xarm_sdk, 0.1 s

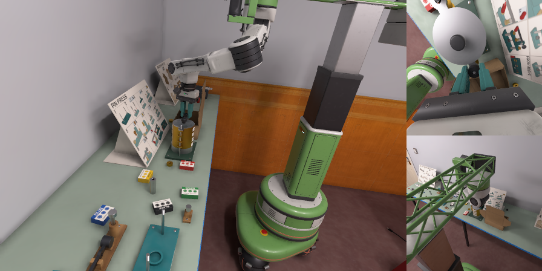R 600 131 166, 0 0 -100, 97 -25 0, 25. Base. Camera 468 1191 586, 3 -90 -44, -99 -9 10
arm.set_servo_cartesian([600.3, 131.2, 166.0, -179.8, 0.0, 75.2])
arm.set_gripper_position(228)
base.move(0.0, 0.0, 0.0)

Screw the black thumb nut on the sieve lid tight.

arm.set_servo_cartesian([600.4, 131.2, 164.7, -179.8, 0.0, 48.2])
arm.set_gripper_position(3)
